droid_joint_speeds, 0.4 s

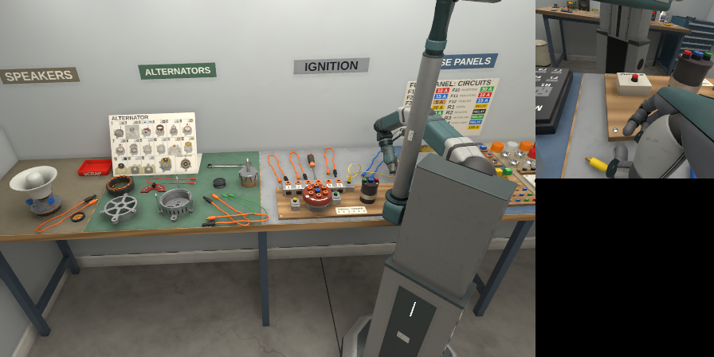R joints -52 79 48 100 -134, 384 360 906, 16 -51 -85, -96 -29 0, 7, tips 17 31 107, 18 63 108, 7 44 74. Torso joints 745. Base. Camera -1050 -174 1895, 58 57 -58, 68 -73 -2

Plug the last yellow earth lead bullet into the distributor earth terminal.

[0.00, 0.13, -0.13, 0.01, -0.01, 0.93, 0.000, 0.000, 0.000, 0.000, 0.000, 0.000, 0.000, 0.000, 0.000, 0.000, 0.000, 0.000, 0.000]
